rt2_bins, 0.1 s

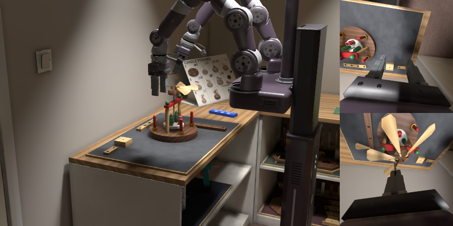R 474 -67 325, 36 13 -92, -35 94 0, 3. L 417 219 292, 1 0 -100, 6 100 0, 57. Base. Camera -410 1840 728, 42 -87 -28, -90 -43 0

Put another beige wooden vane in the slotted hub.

0 131 133 120 128 127 136 255 128 128 128 128 128 128 100 128 128 128
